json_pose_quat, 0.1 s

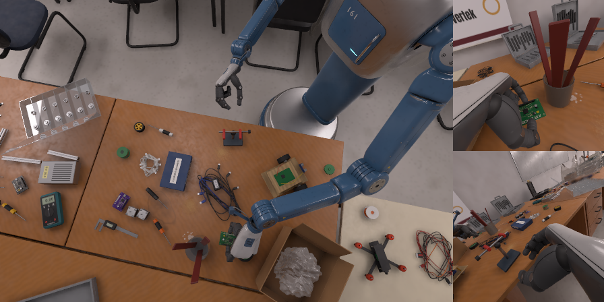R 542 -173 841, 20 84 -50, 97 -23 0, 40, tips 21 36 176, 34 97 178, 9 97 178, -15 57 94, -31 55 84. L 924 358 853, 28 -24 -93, -68 -73 -1, 29, tips 23 -32 157, 23 -101 158, 9 -64 89, -14 -61 79, -31 -59 72. Camera 869 260 1977, -14 -21 -97, -83 55 0
{"right": {"position": [0.542, -0.173, 0.841], "rotation": [0.309, -0.678, -0.538, -0.393], "gripper": 0.040, "thumb": [0.021, 0.036, 0.176], "index": [0.034, 0.097, 0.178], "middle": [0.009, 0.097, 0.178], "ring": [-0.015, 0.057, 0.094], "little": [-0.031, 0.055, 0.084]}, "left": {"position": [0.924, 0.358, 0.853], "rotation": [0.061, 0.914, -0.360, 0.176], "gripper": 0.029, "thumb": [0.023, -0.032, 0.157], "index": [0.023, -0.101, 0.158], "middle": [0.009, -0.064, 0.089], "ring": [-0.014, -0.061, 0.079], "little": [-0.031, -0.059, 0.072]}}

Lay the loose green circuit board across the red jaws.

{"right": {"rotation": [0.308, -0.679, -0.538, -0.393], "ring": [-0.014, 0.058, 0.093], "little": [-0.030, 0.055, 0.084]}, "left": {"position": [0.892, 0.319, 0.863], "rotation": [0.069, 0.913, -0.364, 0.171], "gripper": 0.014, "thumb": [0.023, -0.040, 0.155], "index": [0.024, -0.094, 0.156], "ring": [-0.015, -0.061, 0.079], "little": [-0.031, -0.060, 0.073]}}
